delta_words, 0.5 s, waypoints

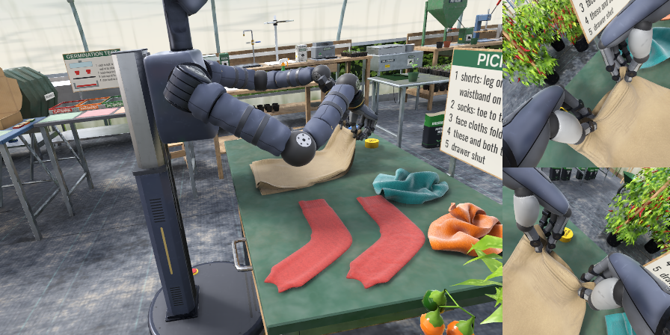R 344 376 1139, -14 98 16, 89 5 46, 0, tips 16 44 123, 23 57 127, 2 49 124, -12 47 122, -27 49 109. L 331 376 1256, -11 98 -18, -95 -5 32, 0, tips 19 -40 124, 22 -55 127, 6 -50 126, -13 -47 122, -28 -49 110. Base. Camera 1317, -3 38 92, 100 9 0

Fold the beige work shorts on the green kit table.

R left 42 up 33 near 6 tipaway 0t504534480i496473488m503491494r500500500l500501500 L left 42 up 33 near 5 tipaway 0t501464480i497527488m498512493r500499500 B500500500
